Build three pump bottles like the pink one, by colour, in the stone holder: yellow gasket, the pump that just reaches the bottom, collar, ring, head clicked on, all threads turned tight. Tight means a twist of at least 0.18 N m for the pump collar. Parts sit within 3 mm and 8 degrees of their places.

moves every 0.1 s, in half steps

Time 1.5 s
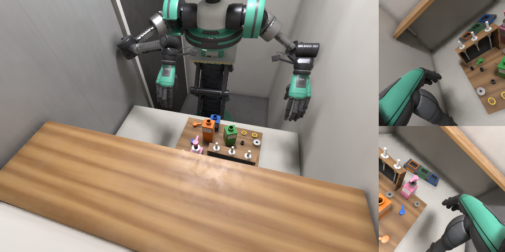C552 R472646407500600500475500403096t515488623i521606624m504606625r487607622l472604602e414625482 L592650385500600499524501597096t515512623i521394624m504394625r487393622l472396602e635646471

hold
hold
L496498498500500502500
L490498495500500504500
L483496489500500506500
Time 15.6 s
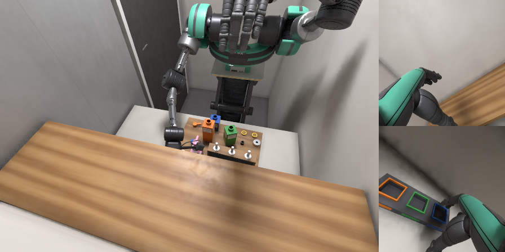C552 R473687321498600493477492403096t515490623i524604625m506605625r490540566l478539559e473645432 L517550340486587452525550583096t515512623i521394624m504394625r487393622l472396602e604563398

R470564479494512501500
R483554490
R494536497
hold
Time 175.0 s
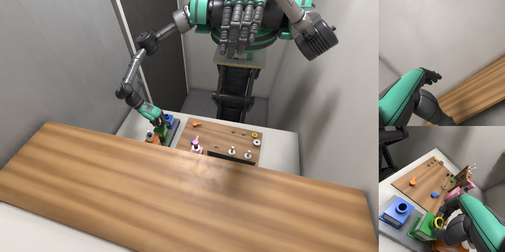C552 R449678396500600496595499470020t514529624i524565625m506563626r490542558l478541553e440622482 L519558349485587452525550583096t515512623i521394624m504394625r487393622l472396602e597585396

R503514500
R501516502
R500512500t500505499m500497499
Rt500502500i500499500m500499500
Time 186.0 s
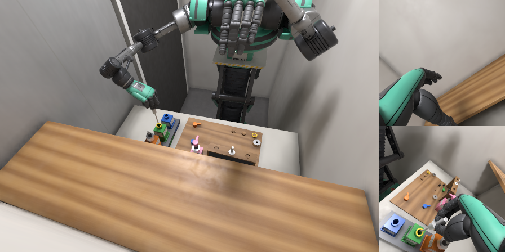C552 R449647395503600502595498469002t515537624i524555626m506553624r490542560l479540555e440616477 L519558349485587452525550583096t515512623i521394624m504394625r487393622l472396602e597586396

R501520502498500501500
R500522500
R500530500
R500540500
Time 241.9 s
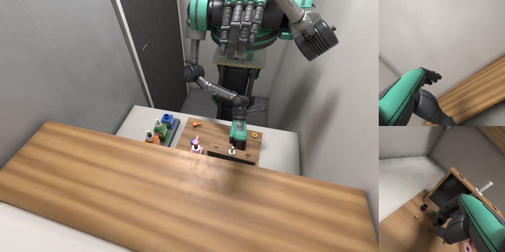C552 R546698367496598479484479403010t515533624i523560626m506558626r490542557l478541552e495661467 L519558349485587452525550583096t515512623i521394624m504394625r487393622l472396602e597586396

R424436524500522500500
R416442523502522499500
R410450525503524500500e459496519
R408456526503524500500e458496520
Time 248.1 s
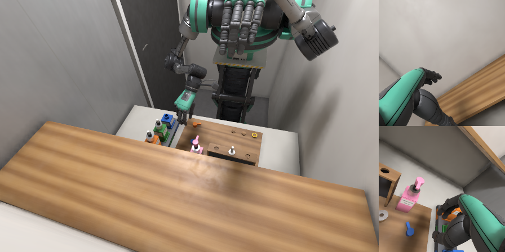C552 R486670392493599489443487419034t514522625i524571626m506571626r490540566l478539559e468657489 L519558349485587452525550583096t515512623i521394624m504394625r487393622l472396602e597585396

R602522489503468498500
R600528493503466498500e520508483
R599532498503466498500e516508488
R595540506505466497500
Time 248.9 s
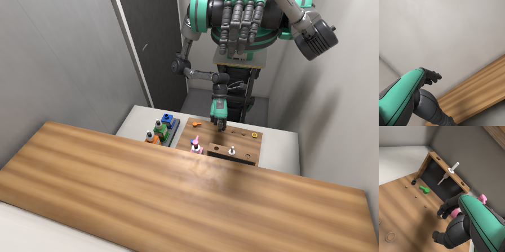C552 R529686393499600494491494401034t514522625i524571626m506571626r490540566l478539559e478662484 L519558349485587452525550583096t515512623i521394624m504394625r487393622l472396602e597585396

R597538505504466499500
R599534501504466499500
R599532498504468499500
R601532497504468499500e538500463
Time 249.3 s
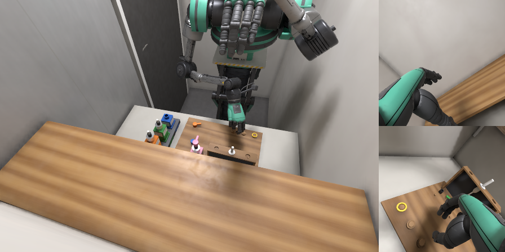C552 R550693394500600497515497401034t514522625i524571626m506571626r490540566l478539559e486663479 L519558349486587452525550583096t515512623i521394624m504394625r487393622l472396602e597585396

R601530497504468499500
R594530497503470500500
R584530497503472500500
R559534497502480499500
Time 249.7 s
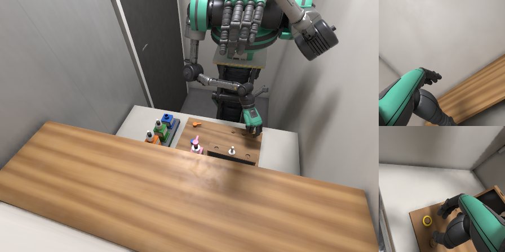C552 R567699393499600500534500406034t514522625i524571626m506571626r490540566l478539559e495663471 L519558349485587452525550583096t515512623i521394624m504394625r487393622l472396602e597585396

R533534498502490499500
R513522501499496498500
R503508500499498498500
hold
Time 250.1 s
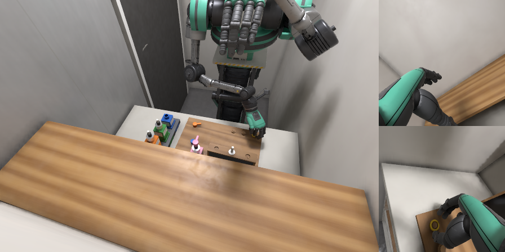C552 R571704393500600500539500408034t514522625i524571626m506571626r490540566l478539559e497663471 L519558349485587452525550583096t515512623i521394624m504394625r487393622l472396602e597585396

hold
R501508502
R501516502
R500522503
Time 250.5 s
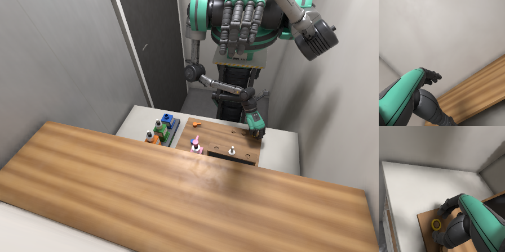C552 R571706393500600500539500408034t514522625i524571626m506571626r490540566l478539559e497663471 L519558349485587452525550583096t515512623i521394624m504394625r487393622l472396602e597585396

R498520501
R498518501
R500512500
R500506500
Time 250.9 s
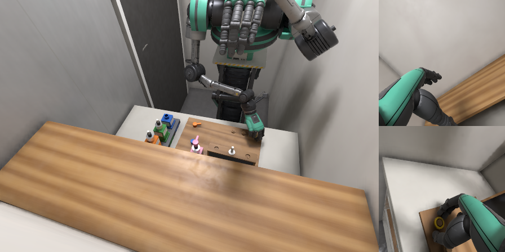C552 R571710393500600500539500408034t514522625i524571626m506571626r490540566l478539559e498663472 L519558349485587452525550583096t515512623i521394624m504394625r487393622l472396602e597585396

hold
hold
Rt501506500i500494500m500494500
hold
Rt500506500i500493500m500494500
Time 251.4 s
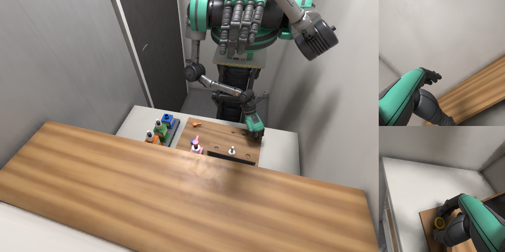C552 R571710393500600500539500408024t515527625i524566626m506566626r490540566l478539559e498663472 L519558349485587452525550583096t515512623i521394624m504394625r487393622l472396602e597585396

Rt500505500i500493500m500494500
Rt500505500i500493500m500494500
Rt500501499i500497499m500498499
Rt501506498i499497498m500498498r500500499
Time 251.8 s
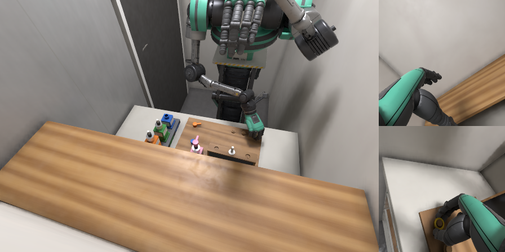C552 R571710393500600500539500408021t515527625i524562626m506563626r490540566l478539559e498663472 L519558349485587452525550583096t515512623i521394624m504394625r487393622l472396602e597585396

Rt501509497i499497498m500497498r500500497l501500497
R500496500t501509498i499496499
R500492500r500500497
R500484500t500507499r500500497l500500498
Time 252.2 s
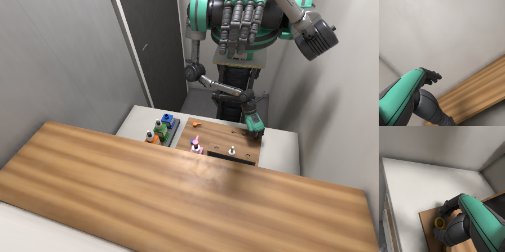C552 R571709393500600500539500408020t515528624i524563626m506563626r490540563l479539557e498663472 L519558349485587452525550583096t515512623i521394624m504394625r487393622l472396602e597585396

R500478500l500500498
R500476500r500500497l500501498
R500476500
R500480500
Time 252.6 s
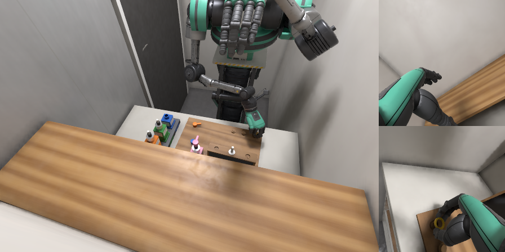C552 R571704393500600500538500408020t515528625i524563626m506563625r490540560l479540554e497663471 L519558349485587452525550583096t515512623i521394624m504394625r487393622l472396602e597585396

R500488500t501507498r500501499l500501499
hold
hold
Rr500501499
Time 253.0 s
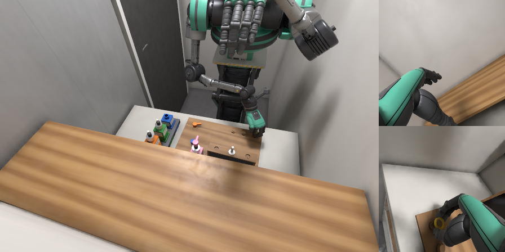C552 R571703393500600500538500408020t515528624i524563626m506563625r490541559l478541553e497663471 L519558349485587452525550583096t515512623i521394624m504394625r487393622l472396602e597585396

R496488501500502500500
R487468502500506500500
R466452507500514500500
R439448514500522500500e464500515
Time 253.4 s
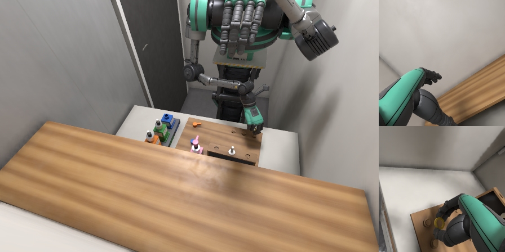C552 R567696394500600500532500405020t515528624i524563626m506563625r490541558l478541553e496663472 L519558349485587452525550583096t515512623i521394624m504394625r487393622l472396602e597585396

R419448518500530500500
R409450518500534500500
R408450519503534500500
R409450520501534502500
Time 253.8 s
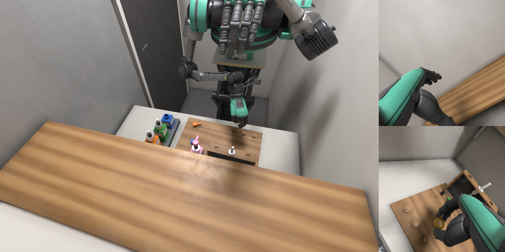C552 R548686398500600500509500400020t515528624i524563626m506563625r490541558l478541553e487663478 L519558349485587452525550583096t515512623i521394624m504394625r487393622l472396602e597586396

R409456520501534502500
R405466521500536500500
R399478520500536500500e458492537
R397490521501536502500
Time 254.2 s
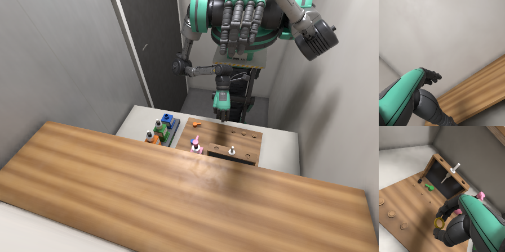C552 R528679402501600499484499401020t515528624i524563626m506563625r490541558l478541553e479662485 L519558349485587452525550583096t515512623i521394624m504394625r487393622l472396602e597585396

R396498522503536500500
R396500522500536500500
R397500521500536500500
R397500521500536500500
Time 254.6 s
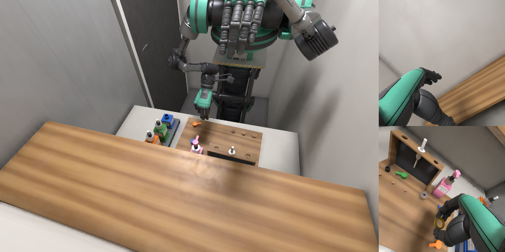C552 R510679406501600499463499407020t515528624i524563626m506563625r490541558l478541553e472660495 L519558349485587452525550583096t515512623i521394624m504394625r487393622l472396602e597585396

R396500522501536502500e467480543
R397500524501536502500e467478540
R397500521500536500500
R397500521500534500500
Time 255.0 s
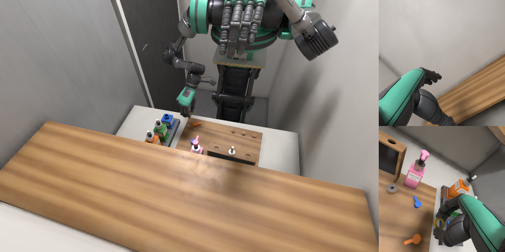C552 R486679411501600498438500422020t515528624i524563626m506563625r490541558l478541553e465656504 L519558349485587452525550583096t515512623i521394624m504394625r487393622l472396602e597585396

R397498521500534503500
R399500523501534502500
R402502521500532500500
R408504519500530500500e486484525
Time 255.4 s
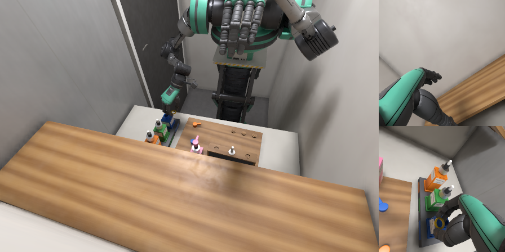C552 R465679415501600498422500438020t515528624i524563626m506563625r490541558l478541553e462653511 L519558349485587452525550583096t515512623i521394624m504394625r487393622l472396602e597585396

R426512516500524503500
R454526511500516503500
R479528505
R497516502500502500500
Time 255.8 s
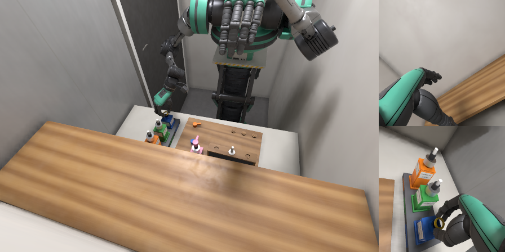C552 R456683417500600498416499446020t515528624i524563626m506563625r490541558l478541553e461651515 L519558349485587452525550583096t515512623i521394624m504394625r487393622l472396602e597585396

R500504500
hold
hold
R502506499
R502512499
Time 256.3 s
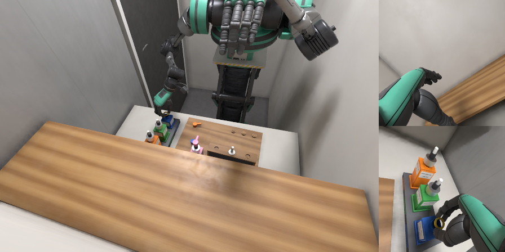C552 R456684417500600498416499446020t515528624i524563626m506563625r490541558l478541553e462651515 L519558349485587452525550583096t515512623i521394624m504394625r487393622l472396602e597585396

R502514499
R501510502t501505499m500498499
R501506502t500502500i500499500m500499500
R500502500t500499500i500501500m500501500
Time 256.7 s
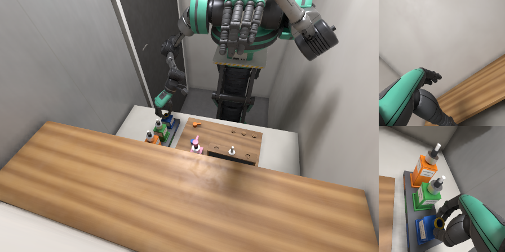C552 R456687417500600498416499446020t515528624i524563626m506563625r490541558l478541553e462652516 L519558349485587452525550583096t515512623i521394624m504394625r487393622l472396602e597585396

Rt500499500i500502500m500502500
Rt500498500i500502500m500502500
Rt500498500i500503500m500503500
Rt500495500i500507500m500506500r500500501l500500501
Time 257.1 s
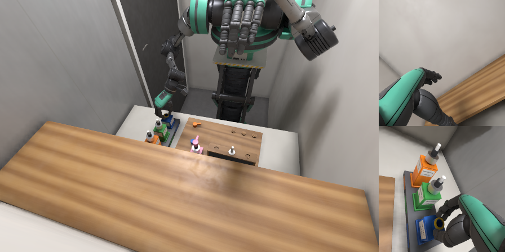C552 R456687417500600498416499446025t515526624i524566626m506566626r490541558l478541553e462652515 L519558349485587452525550583096t515512623i521394624m504394625r487393622l472396602e597585396

Rt500496500r500500502l501498503
Rt500498500l500499504
Ri500501500r500500502l500500503
R500496500t500505500i500495500m500496500r500499506l500499504
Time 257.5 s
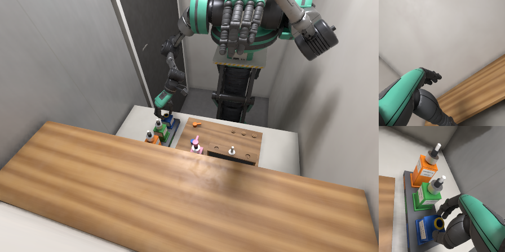C552 R456687417500600498416499446034t515522624i524572626m506571626r490541560l478540556e462652515 L519558349485587452525550583096t515512623i521394624m504394625r487393622l472396602e597585396

R502476499t500506500i500493500m500494500
R507452495500498500500t500506500i500492500
R522434479500488500500t500505500m500494500
R541428464500478500500t500501499i500497499m500499499
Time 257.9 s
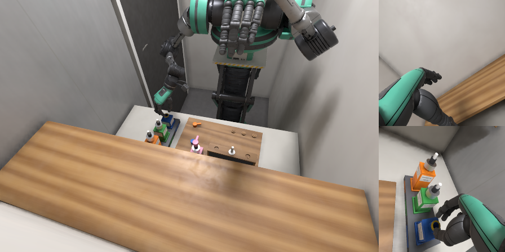C552 R458679415500600498418499443020t515529624i524563626m506565626r490540566l478539560e461652512 L519558349485587452525550583096t515512623i521394624m504394625r487393622l472396602e597585396

R556428451501470502500t501505499i499496499m500497499r500500498l501501499
R561432444503468500500t500501500i500499500m500499500r499500500l501500500
R563434443502468499500t500502500i500499500m500498500
R561436444500466500500t500504499i500498499m500497499r500500498l500500498
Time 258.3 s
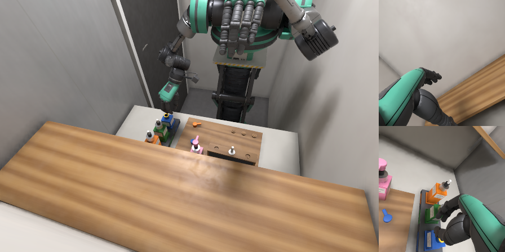C552 R470664404500600499432499427015t515531624i524561626m506562625r490540566l479539560e460652496 L519558349486587452525550583096t515512623i521394624m504394625r487393622l472396602e597585396

R564444442500466500500t500500501i500501500m500499500r500500501l500501500
R569454439500466500500m500501500r500500501l500500501
R573472434499464498500t500498501l500500501
R576490431499464498500
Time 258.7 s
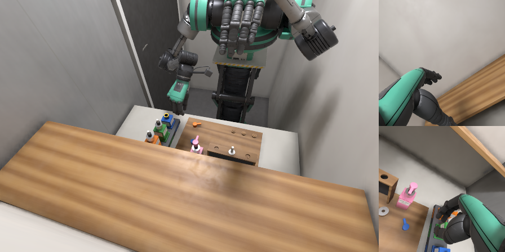C552 R484655392500600499452500412015t515531625i524562625m506562625r490540566l479539560e463651479 L519558349486587452525550583096t515512623i521394624m504394625r487393622l472396602e597585396

R578498430500464500500
R580500429500466500500e527488434
R580500429499466498500
R580502429499466498500
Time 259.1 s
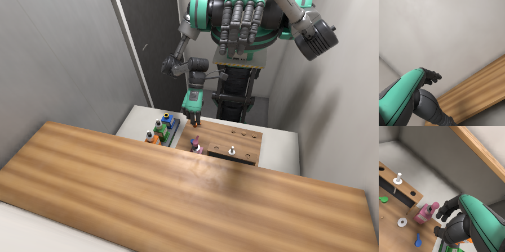C552 R500655377500600500475500403016t515532625i524562625m506562625r490540566l478539560e469648465 L519558349486587452525550583096t515512623i521394624m504394625r487393622l472396602e597585396

R580502429499464498500
R580502429497466500500
R580500429497466500500
R578500430499468498500e536466443
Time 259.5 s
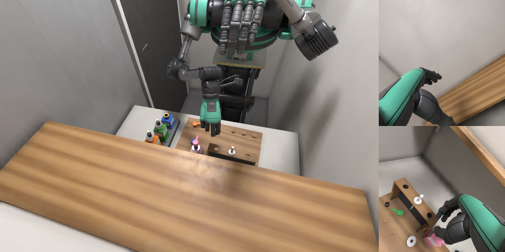C552 R517655363499600500500500400016t515532625i524562625m506562625r490540566l478539560e478644452 L519558349486587452525550583096t515512623i521394624m504394625r487393622l472396602e597585396

R573502434499470498500e527456444
R565508439499472498500e531462454
R548518456497480500500
R530528474499488498500
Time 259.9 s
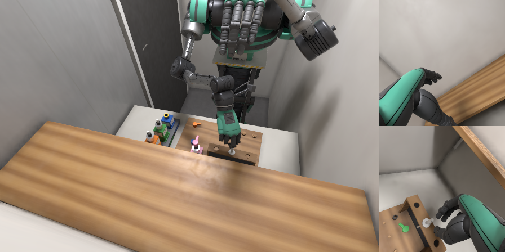C552 R530656350499600501519501402016t515532625i524562625m506562625r490540566l478539560e485637442 L519558349485587452525550583096t515512623i521394624m504394625r487393622l472396602e597585396

R512522489
R502510496499498498500
hold
R498500501
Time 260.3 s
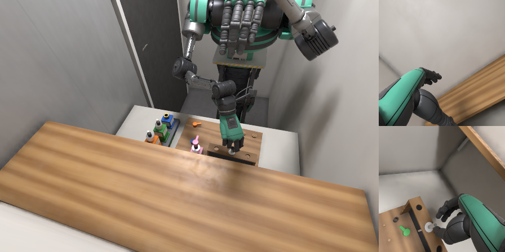C552 R532659349499600500522500402016t515532625i524562625m506562625r490540566l478539560e486637442 L519558349485587452525550583096t515512623i521394624m504394625r487393622l472396602e597585396

R500500500
R500512500
R500524500
R500532503
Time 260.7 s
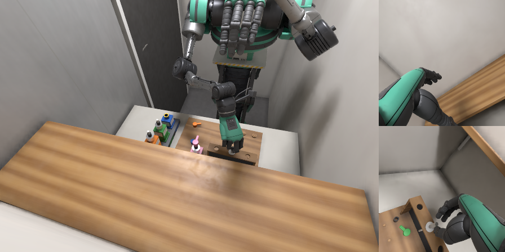C552 R532662349500600500522500402016t515532625i524562625m506562625r490540566l478539560e486638443 L519558349485587452525550583096t515512623i521394624m504394625r487393622l472396602e597585396

R500536503
R500536500
R500532500
R500524500
